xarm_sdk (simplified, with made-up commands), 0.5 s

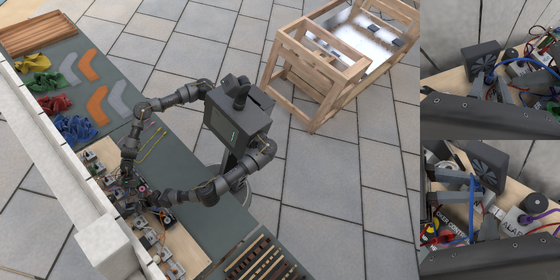R 722 -116 59, 36 43 -83, 76 -65 0, 0. L 753 -51 72, 64 -50 -58, -61 -79 0, 27. Base. Camera 923 640 1745, -41 -38 -83, -77 63 9
right.set_servo_cartesian([721.6, -116.0, 59.4, 180.0, -34.1, 49.8])
right.set_gripper_position(0)
left.set_servo_cartesian([753.1, -51.1, 72.2, 179.8, -54.6, -37.7])
left.set_gripper_position(205)
base.move(0.0, 0.0, 0.0)

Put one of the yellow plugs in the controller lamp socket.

right.set_servo_cartesian([720.9, -116.7, 83.1, 180.0, -34.1, 49.8])
right.set_gripper_position(4)
left.set_servo_cartesian([739.8, -40.3, 89.9, 179.7, -54.7, -37.6])
left.set_gripper_position(212)
